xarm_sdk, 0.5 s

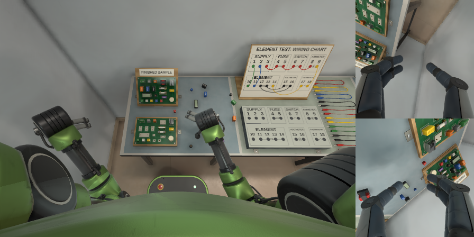R 453 -86 80, 54 36 -76, 20 82 53, 49, tips 0 -33 145, 12 33 146, -12 32 147. L 355 419 199, 42 -3 -91, -33 93 -18, 48, tips 0 33 145, 12 -32 147, -12 -32 147. Base. Head 0 65. Camera 92 0 851, 42 0 -91, 0 -100 0
right.set_servo_cartesian([452.7, -85.9, 80.0, 145.2, 21.6, 151.8])
right.set_gripper_position(332)
right.move_thumb(0.0, -33.5, 145.1)
right.move_index(11.5, 33.3, 146.3)
right.move_middle(-11.5, 32.4, 146.7)
left.set_servo_cartesian([354.8, 418.9, 198.8, -168.9, 22.2, -156.2])
left.set_gripper_position(322)
left.move_thumb(0.0, 32.9, 145.2)
left.move_index(11.5, -32.0, 146.6)
left.move_middle(-11.5, -32.0, 146.6)
base.move(0.0, 0.0, 0.0)
head.move(-0.1, 65.0)

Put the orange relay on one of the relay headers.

right.set_servo_cartesian([487.0, -225.7, 57.5, 179.7, 17.4, 212.9])
right.move_thumb(0.0, -33.3, 145.2)
right.move_index(11.5, 33.5, 147.1)
right.move_middle(-11.5, 32.5, 145.9)
left.set_servo_cartesian([354.8, 419.0, 198.6, -168.9, 22.2, -156.2])
left.move_thumb(0.0, 33.1, 145.2)
left.move_index(11.5, -32.3, 146.6)
left.move_middle(-11.5, -32.3, 146.6)
